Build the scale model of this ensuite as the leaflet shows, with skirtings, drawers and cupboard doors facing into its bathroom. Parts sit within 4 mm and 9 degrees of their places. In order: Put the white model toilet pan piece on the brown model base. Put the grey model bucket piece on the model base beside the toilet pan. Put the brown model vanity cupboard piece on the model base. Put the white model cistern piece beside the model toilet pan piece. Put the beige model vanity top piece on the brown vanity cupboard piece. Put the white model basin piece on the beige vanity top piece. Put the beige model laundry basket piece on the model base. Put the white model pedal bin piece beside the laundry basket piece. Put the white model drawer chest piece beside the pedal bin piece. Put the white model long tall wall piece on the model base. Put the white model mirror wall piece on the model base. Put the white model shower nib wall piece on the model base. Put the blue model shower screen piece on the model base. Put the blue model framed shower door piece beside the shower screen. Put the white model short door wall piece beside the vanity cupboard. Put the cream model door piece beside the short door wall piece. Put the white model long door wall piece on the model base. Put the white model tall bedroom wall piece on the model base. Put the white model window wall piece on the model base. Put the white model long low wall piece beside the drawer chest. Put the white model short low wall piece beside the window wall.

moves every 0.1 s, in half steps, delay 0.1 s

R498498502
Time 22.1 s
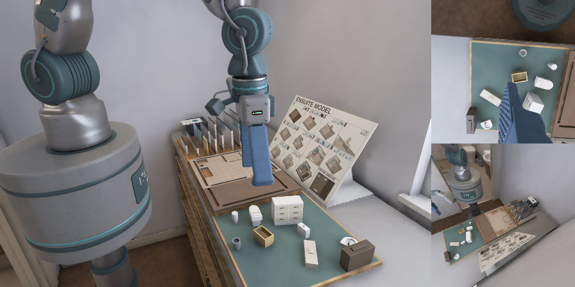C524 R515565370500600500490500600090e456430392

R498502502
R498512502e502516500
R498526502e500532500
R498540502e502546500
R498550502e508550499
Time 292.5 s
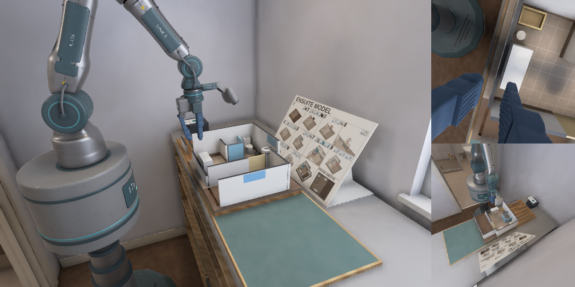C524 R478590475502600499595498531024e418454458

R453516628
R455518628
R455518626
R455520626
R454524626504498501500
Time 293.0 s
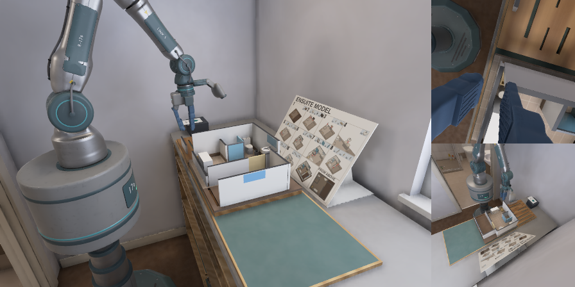C524 R468593507502600498595499531024e416456472

R454530624
R458544617
R464560604
R471576581
R479584556
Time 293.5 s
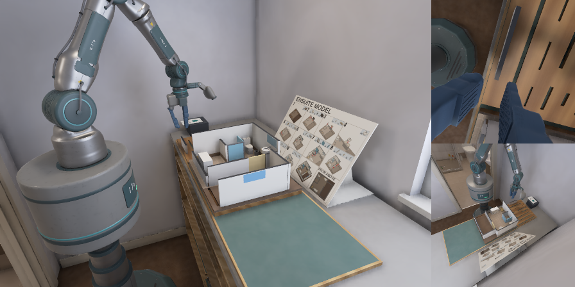C524 R457603537502600499595499531024e418464492

R488574530502500501500
R494556511
R497528501
R498510499
hold
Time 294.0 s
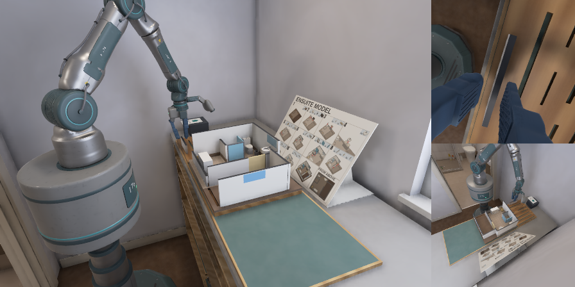C524 R455619545501600499595499531024e423474504

hold
R496512499502502501500
R496526499
R496536499
R496536499
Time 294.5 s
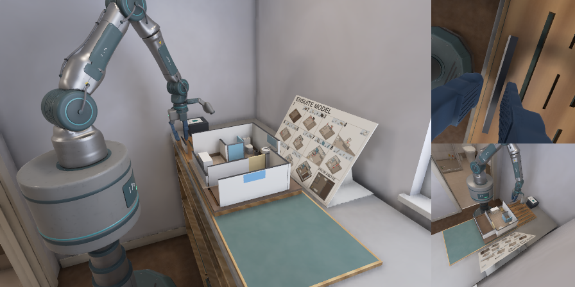C524 R454622545501600500595499531024e425476505

R495530496
R495520496
R497508497
hold
hold
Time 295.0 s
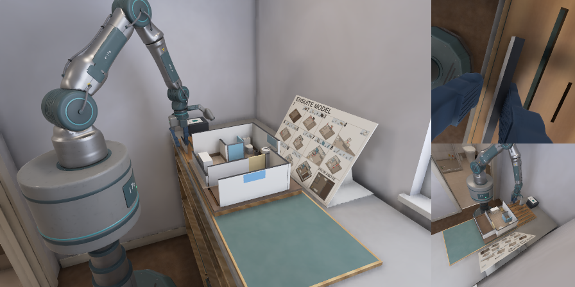C524 R454629545501600500595499531024e427480509

R499498497502500501476
hold
R499498497500500500500
hold
hold
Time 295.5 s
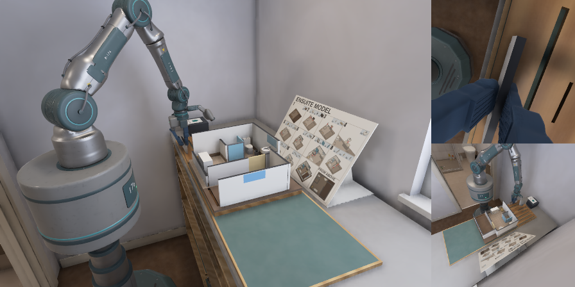C524 R454629545500600501595499531007e427480509

hold
R498486499
R498474499
R499454497
R499438496
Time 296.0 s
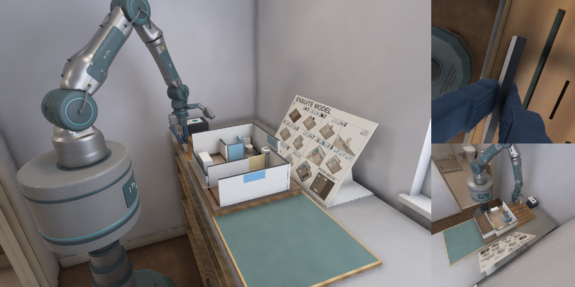C524 R454626545500600500595500531007e426479508

R501412490
R504392482
R508378469
R513380454
R518396437
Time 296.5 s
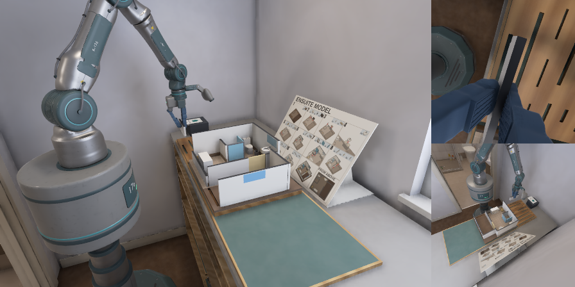C524 R455601540501600501595499531007e418465494

R523418421
R529442404
R535458391
R539472380
R539480372
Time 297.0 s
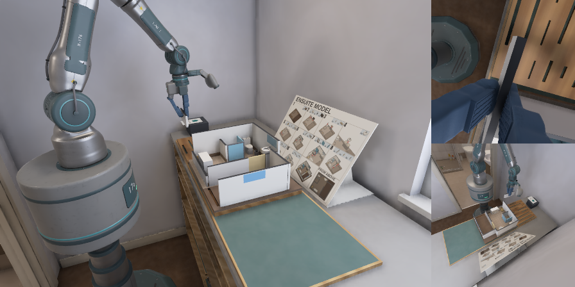C524 R463585518500600501595499531006e411455474

R541484366
R541484366499500497500
R541484366
R540484368
R542484369
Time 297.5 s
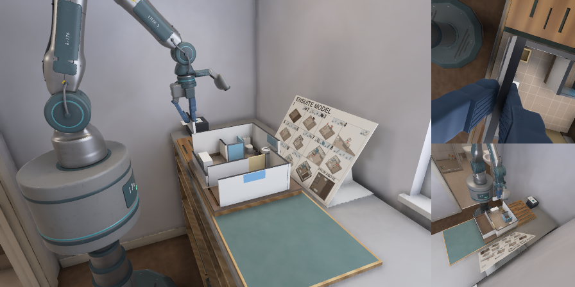C524 R473581485501600502595499531006e409451460

R543484367
R543488367
R542494371
R538514382
R534534395
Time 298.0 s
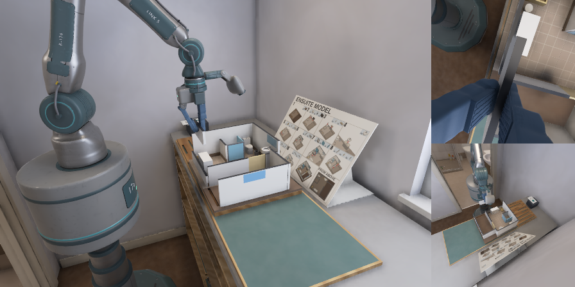C524 R484578452501600502595498531006e411451450

R527562416
R521584435
R514606456
R507618471
R502618486
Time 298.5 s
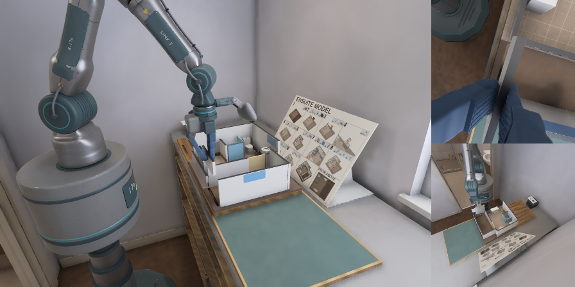C524 R490598435501600501595499531006e428458442

R499606496
R498580499
R497552501
R497524501
R497508501
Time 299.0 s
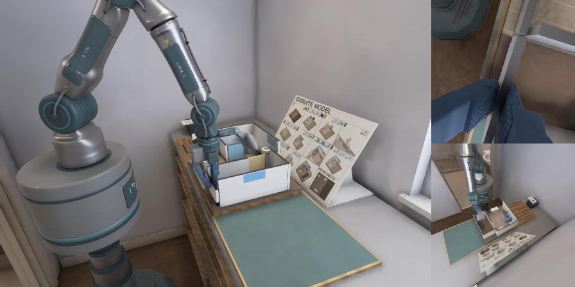C524 R491619434501600501595499531006e446470439

hold
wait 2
R499500502
R499502504
R499504504
R499504504
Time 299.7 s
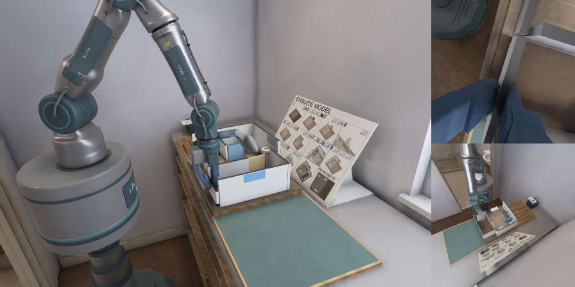C524 R491620434501600501595499531006e447471439

R501504504
R501504504
R499502504
hold
hold
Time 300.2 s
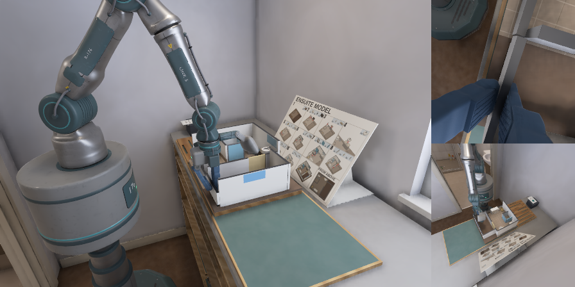C524 R491622435501600501595499531006e449472440

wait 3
R497498501500498500500
R497502501
R497504501
R499504502
R499504502
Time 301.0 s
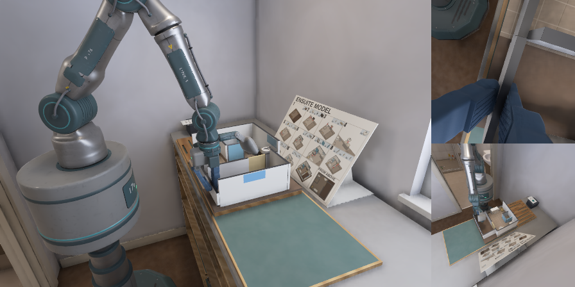C524 R491623435501600501595499532006e449472440

R497504501
R497506501
R497506501
R497504501
hold
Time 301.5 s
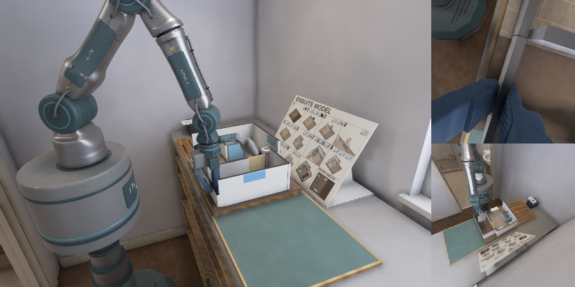C524 R491624435501600501595499532006e451474440

hold
hold
R497498501502500501510
R497498501502500501507
hold
hold
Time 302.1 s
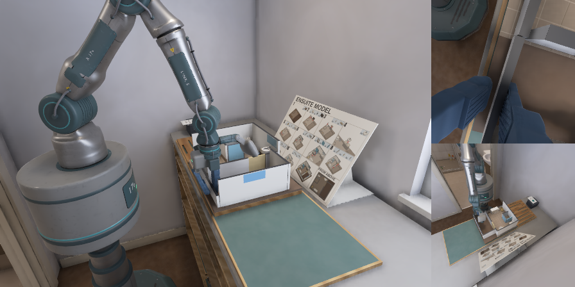C524 R491625435501600501595499531015e451474439

hold
R499498502
R501498503
R503498503
R502496501
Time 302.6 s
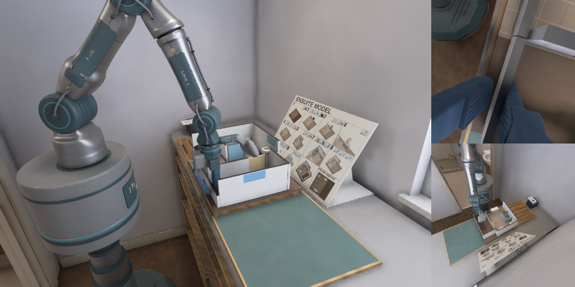C524 R491625435501600501595499531014e451474439

hold
hold
hold
R497486501
R497472501
R497454501
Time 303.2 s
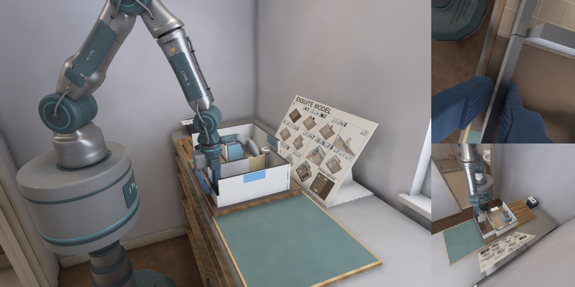C524 R492624435501600502595499532014e450474439

R497442501
R492422504498498499500
R485406506498496499500
R466396514500488500500
R450398521499482502540
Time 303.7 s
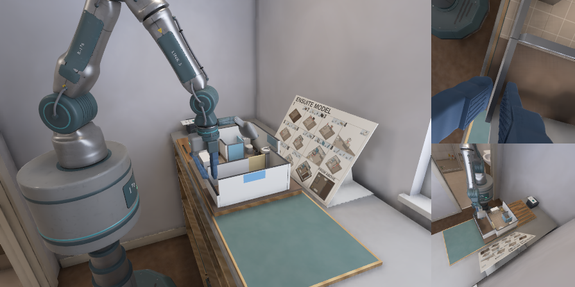C524 R490607436501600501594498533014e438463441

R442408525497478501540
R445422523497478501540
R454444518499482502540
R466464514499488502500
R482484508
